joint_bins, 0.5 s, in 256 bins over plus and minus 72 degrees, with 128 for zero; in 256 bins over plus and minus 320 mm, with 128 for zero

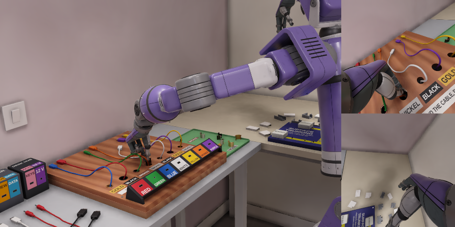R joints 134 27 -93 16 -92 106 -171, 562 -368 437, -44 18 -88, 83 -29 -47, 96, tips 15 -12 123, 21 106 124, 4 106 125, -13 107 122. L joints 69 82 -72 88 81 -41 23, 449 474 61, -14 -15 -98, -97 -20 17, 0, tips 15 -38 124, 17 -52 126, 6 -44 66, -10 -42 59. Torso joints 489. Base. Camera -763 1141 645, 80 -52 -29, -55 -83 -5

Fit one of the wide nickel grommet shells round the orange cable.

128 128 128 128 128 128 128 255 128 128 128 128 128 128 128 128 128 128 128 128 128 128 128 127 128 129 128 0 128 128 128 128 128 128 128 128 128 128 128 128 128 128 128 128
